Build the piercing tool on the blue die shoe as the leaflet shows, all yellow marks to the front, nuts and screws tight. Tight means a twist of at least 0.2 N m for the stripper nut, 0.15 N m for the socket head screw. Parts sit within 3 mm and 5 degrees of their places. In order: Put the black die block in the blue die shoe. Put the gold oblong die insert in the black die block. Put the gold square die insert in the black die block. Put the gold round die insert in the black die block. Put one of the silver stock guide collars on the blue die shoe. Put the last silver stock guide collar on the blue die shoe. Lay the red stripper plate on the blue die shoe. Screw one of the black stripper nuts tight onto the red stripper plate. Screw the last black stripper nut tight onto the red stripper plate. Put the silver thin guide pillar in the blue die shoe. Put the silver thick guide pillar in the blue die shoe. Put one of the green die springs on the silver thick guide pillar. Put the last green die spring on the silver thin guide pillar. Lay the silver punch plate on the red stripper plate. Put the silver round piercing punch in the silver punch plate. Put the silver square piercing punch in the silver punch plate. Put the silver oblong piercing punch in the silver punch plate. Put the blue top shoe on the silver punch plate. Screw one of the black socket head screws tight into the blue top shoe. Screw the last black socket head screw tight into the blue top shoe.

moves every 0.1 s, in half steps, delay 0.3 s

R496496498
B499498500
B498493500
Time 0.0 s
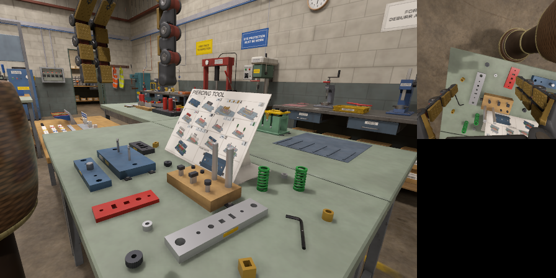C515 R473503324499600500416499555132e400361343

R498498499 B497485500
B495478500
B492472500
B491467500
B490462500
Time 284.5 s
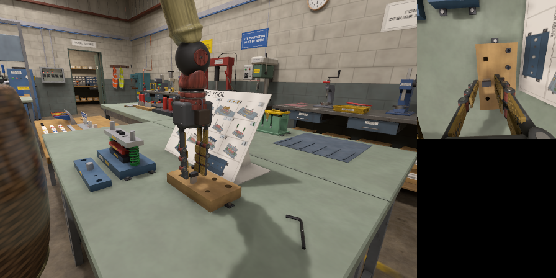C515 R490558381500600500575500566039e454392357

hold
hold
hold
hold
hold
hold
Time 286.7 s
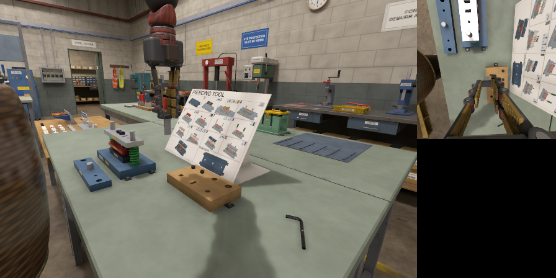C515 R469520397501600500575499566023e424366351

R399504568
R407514564
R417522556
R440534539
R461540525
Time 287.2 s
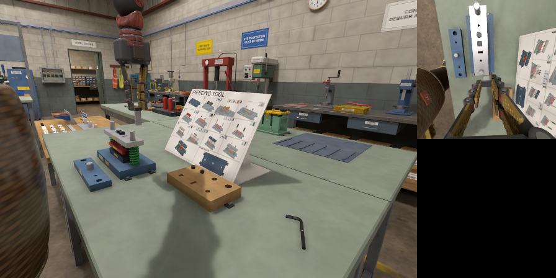C515 R444519414501600499575500566023e412366359

R481536509
R495524502
hold
R500500496
hold
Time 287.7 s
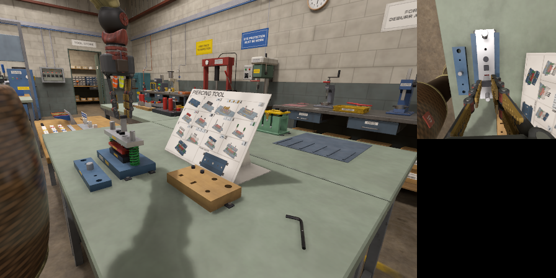C515 R427528426500600499575500566023e408371369

hold
hold
hold
hold
R504496495
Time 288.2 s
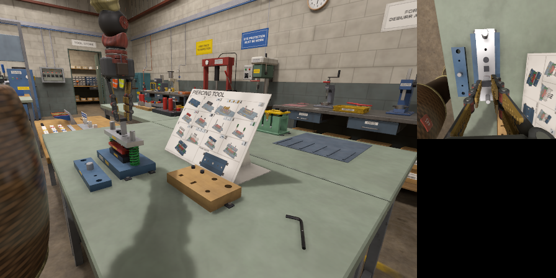C515 R427529426500600500575500566023e408372370

hold
hold
hold
R499498497
R499500497
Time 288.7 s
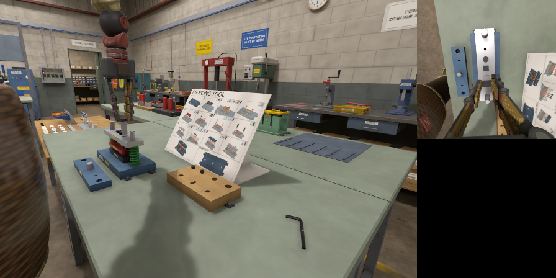C515 R428529426500600500575500566023e409372370

R502502496
R502502496
R502502496
R499502497
R499500497
R502500496
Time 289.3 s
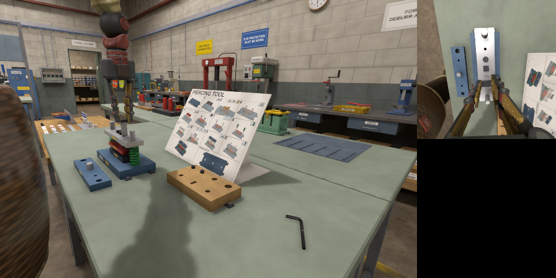C515 R428530426500600500575500566023e409373371

R502502496
R502504496
R501504498
R499504497
R499502497
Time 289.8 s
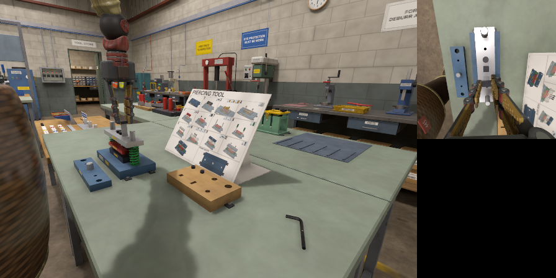C515 R428532426500600500575500566023e409374372

R502500496
hold
hold
hold
R499514497
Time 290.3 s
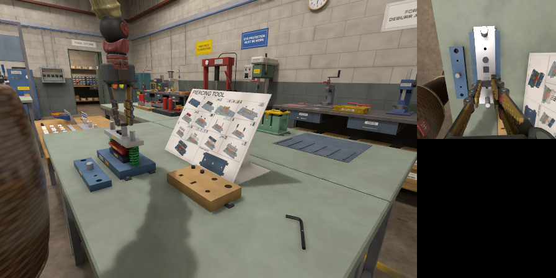C515 R428534426500600500575500566023e409375373

R499532497
R501534498
R501526498
R500516496
R500510496
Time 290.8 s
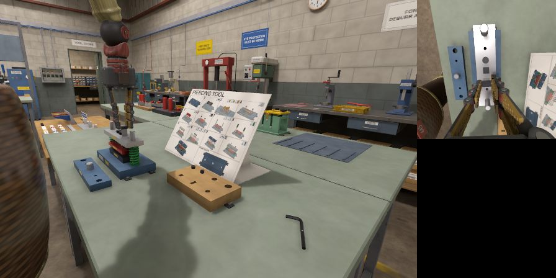C515 R428537426500600500575500566023e410377375

hold
hold
hold
R499498497500500500510
hold
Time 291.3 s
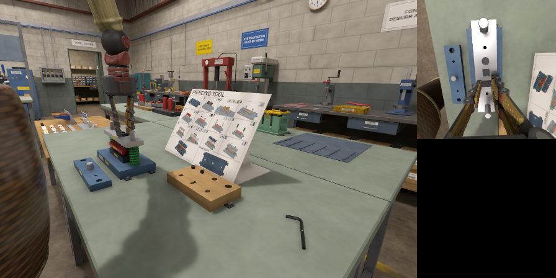C515 R428542426500600500575500566023e411380378

hold
hold
hold
hold
hold
hold
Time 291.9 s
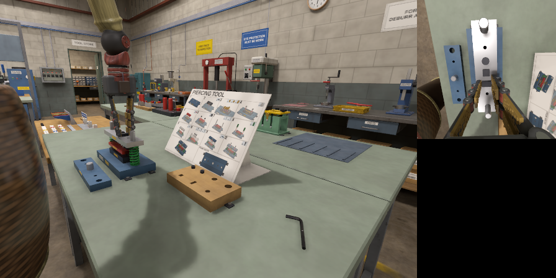C515 R427543426500600500575500566027e411381378

R502496496
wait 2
R501488498
R500478496500500500538
R490466487
R474464474
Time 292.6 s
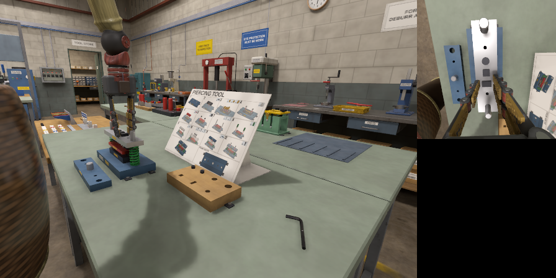C515 R427542426500600500575500566033e411380378

R450476459
R431500442
R423528436
R426550440
R444570454
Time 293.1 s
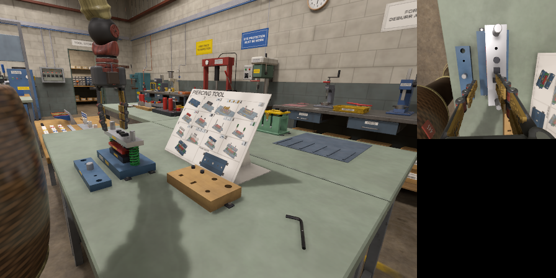C515 R420536419500600500575500566051e407374372

R464582467
R482576481
R494560489
R498540495
R499524493
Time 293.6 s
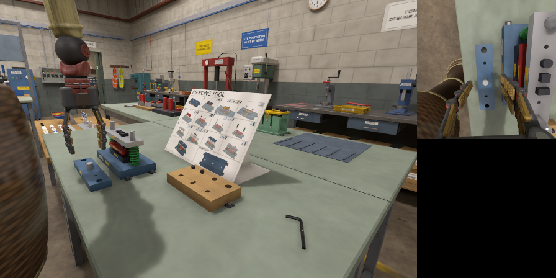C515 R404554407501600499575500566071e400382377

R499508497
hold
hold
hold
R514512488502500501495
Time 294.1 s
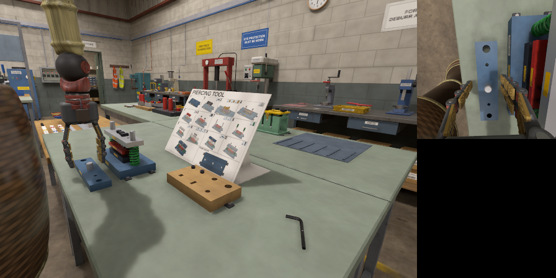C515 R404562406500600500575500566071e400390384

R524526480
R518532484
R507528494
R499516497
hold
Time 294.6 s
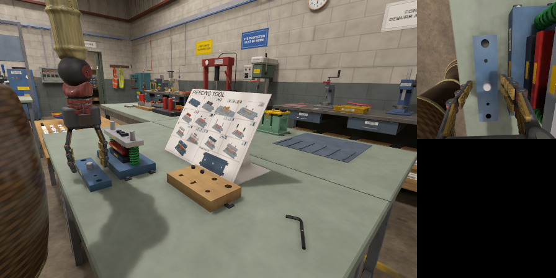C515 R407566404500600500575500566070e403393385

hold
R502496496500500500478
R502498496
hold
hold
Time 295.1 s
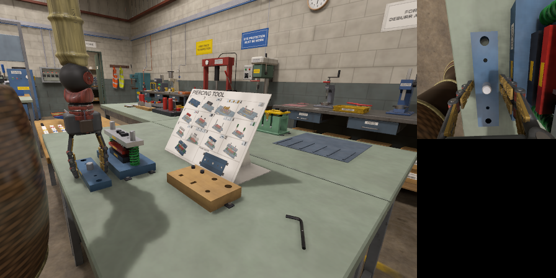C515 R407569404500600500575500566066e404397387

hold
hold
hold
hold
R501488498
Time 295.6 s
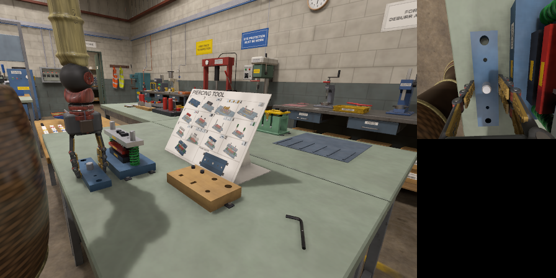C515 R407570404500600500575500566055e404397388

R501476498
R501454498
R503436499
R506414507
R511400516
R519394528
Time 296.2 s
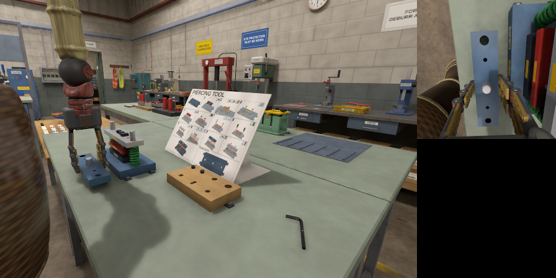C515 R407564404500600500575500566055e403393385

R528398540
R537410560
R545424572
R548440575
R544458569
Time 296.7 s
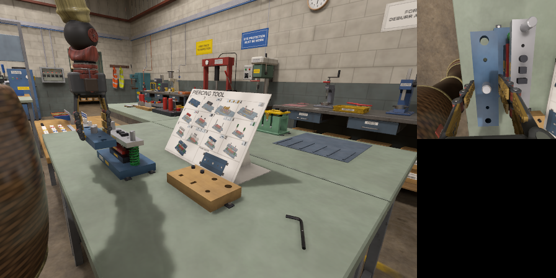C515 R411539412500600500575500566055e402375371

R532484551
R523506534
R512514514
R504510502
hold
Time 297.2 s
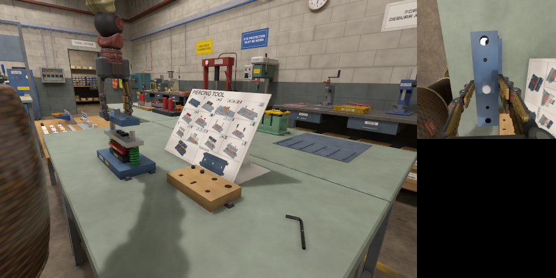C515 R422530430500600499575501566055e406372372

hold
hold
hold
R501496498
R501498498
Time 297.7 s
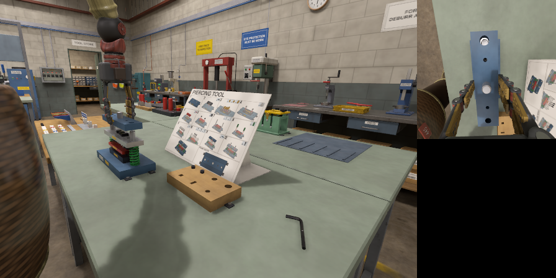C515 R423533431500600500575500566055e407375375

R502500496
R502500496
R500498496
R499496497
R501496498
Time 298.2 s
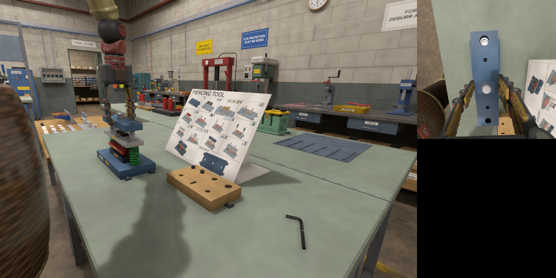C515 R423534431500600500575500566055e407376376

R502498496
R502498496
R501500498
R501502498
R499504497
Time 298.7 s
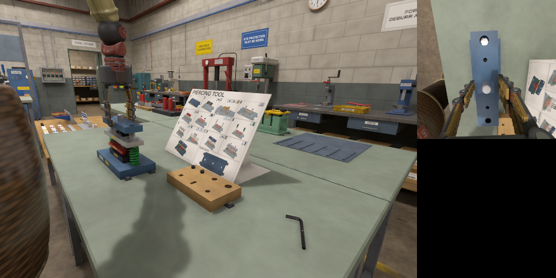C515 R423535431500600500575500566055e407376376

R499504497
R502504496
R502504496
R501504498
R501502498
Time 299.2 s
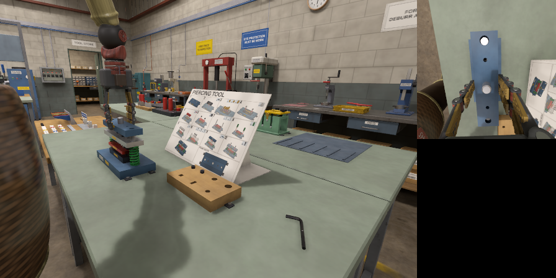C515 R423538431500600500575500566055e408378378

R501502498
R500504496
R500504496
R500504496
hold
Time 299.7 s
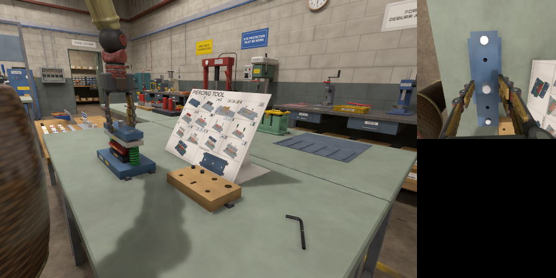C515 R423541431500600500575500566055e408380380

hold
hold
hold
R501498498500500500510
hold
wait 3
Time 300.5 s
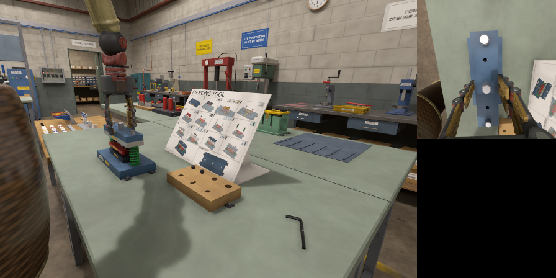C515 R423542431500600500575500566055e409381381

hold
hold
hold
hold
R502486496
R502474496500498500462
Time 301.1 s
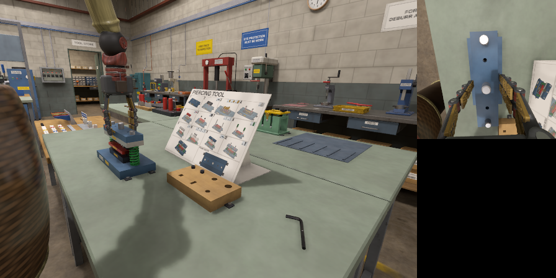C515 R423542431500600500575500566066e409381381

R507458494500494500500
R518450488500486500500
R545452480500462500500
R572464470500438500500
R588478464500420500500
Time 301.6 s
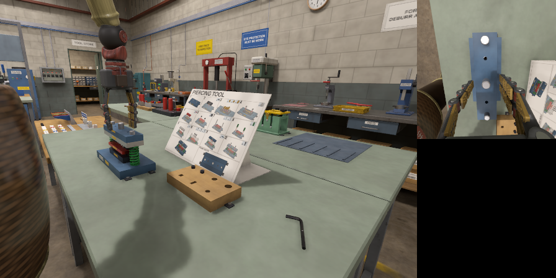C515 R424536431500600500573500568066e408378378

R594488464499408497500
R591492465499404497500
R585496465499404497500
R583498464499404497500
R583502464499404497500
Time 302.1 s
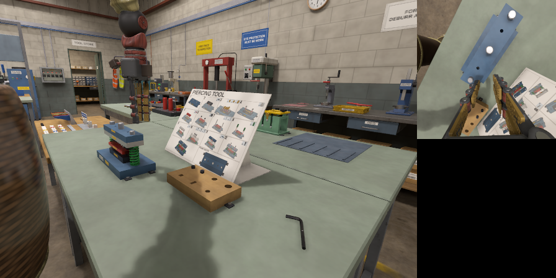C515 R445530423499600501514500599029e416374370

R586508463499404497500
R588518462499404497500
R589532464499406497500
R587548465499414497500
R572564470499430497500
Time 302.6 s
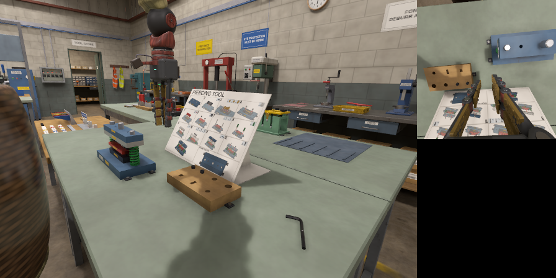C515 R468531414499600500431499572028e429376366

R554576475499450497500
R530574485501470498500
R514564493502486496500
R503544497500494496500
R498526499
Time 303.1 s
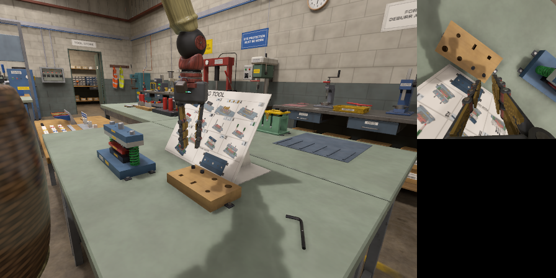C515 R487546407499600500402499519028e445388367

R496510500
hold
hold
hold
hold
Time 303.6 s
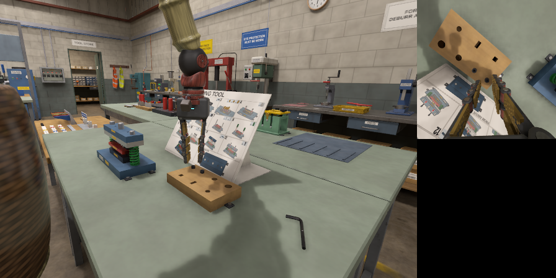C515 R489557406500600500401500512028e450396370

hold
hold
R496496500
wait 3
R501518498
R502536496502500501472
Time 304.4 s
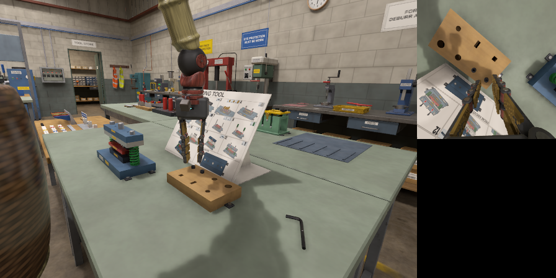C515 R488557406500600500401500512028e450396371

R500528496
R501506498
R498496499500500500500
hold
hold
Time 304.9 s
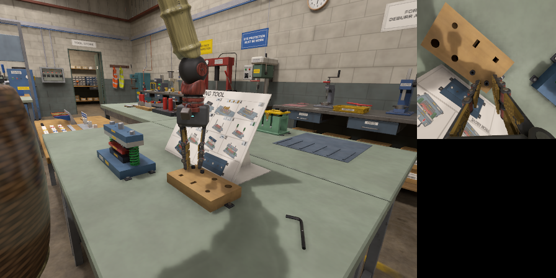C515 R489563406500600500401500512028e452400372

hold
hold
hold
R499496497
hold
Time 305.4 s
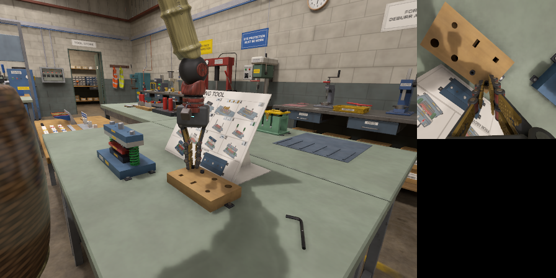C515 R489563406499600500401499512010e452400372

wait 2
R498486499
R498474499
R498454499
R494438498500498500500
R487418505500492500500
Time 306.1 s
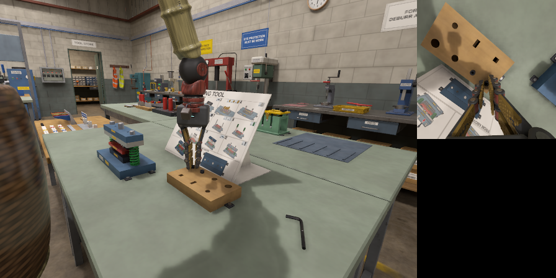C515 R489562406499600500401499512010e452400372

R471408512500482500500
R448408524498464499500
R429416533497446501500
R413430541497430501500
R407446545499420502500
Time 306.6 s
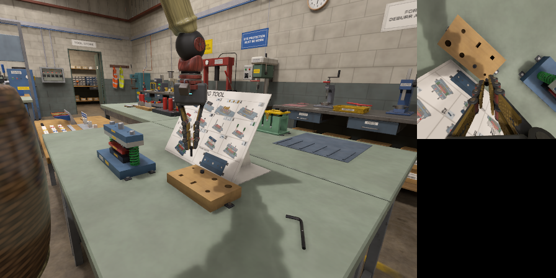C515 R486544407500600501400500506010e444386367

R404460546499414502500
R405468544499410502500
R405476544499408502500
R407480543501408503500
R407482543501408503500
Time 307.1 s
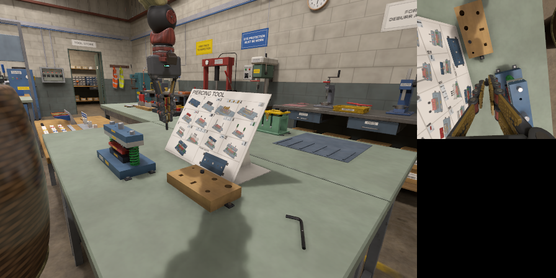C515 R464527418501600499417500444010e426374366

R408484543501408503500
R405488544499410502500
R404492546499412502500
R407500545501418503500
R414510539501430503500
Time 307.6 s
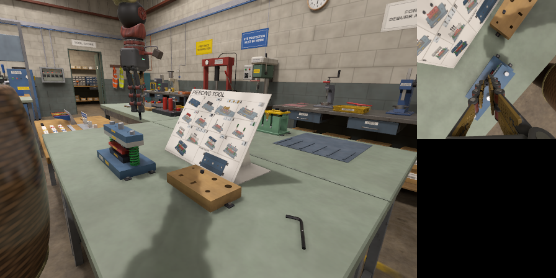C515 R438522430501600499489500401010e412371369

R436524527502450501500
R458536517502468501500
R480534507501484503500
R496522500
R502508496
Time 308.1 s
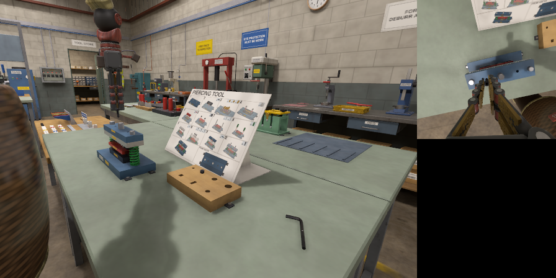C515 R415524442501600499554499416010e402373376

R502500496
hold
hold
hold
hold
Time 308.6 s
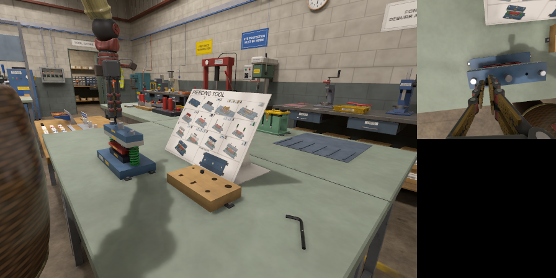C515 R413530443500600500560500420010e401376380

hold
R503496497
hold
R502496496
hold
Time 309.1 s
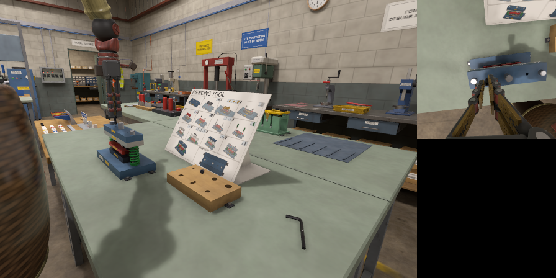C515 R413530443500600500559500420010e401376380

R500498496
R500500496
R500502496
R500502496
R502502496
hold
